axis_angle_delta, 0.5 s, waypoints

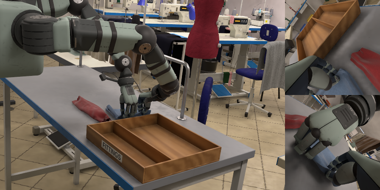R 551 -97 841, 0 22 -98, -1 98 22, 2, tips 13 34 103, 17 48 105, 3 49 105, -11 46 102. L 461 -95 843, -1 22 -98, 1 98 22, 2, tips 13 -35 103, 17 -49 105, 4 -50 105, -11 -48 103. Base. Camera -320 -1207 1354, 59 75 -30, 80 -59 9

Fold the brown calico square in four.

right position: 0.0 -0.8 1.2; rotation: -1.00 -0.02 0.00 8.4; gripper: 2.0; thumb: -0.1 -1.0 0.1; index: 0.0 0.7 0.1; middle: 0.0 0.6 0.0; ring: 0.0 0.9 0.0
left position: 0.0 -0.9 1.2; rotation: -1.00 -0.02 0.05 8.2; gripper: 2.1; thumb: -0.1 1.3 0.1; index: 0.0 -0.7 0.0; middle: 0.0 -0.7 0.0; ring: 0.0 -0.8 -0.1
base: 0.0 0.0 0.0
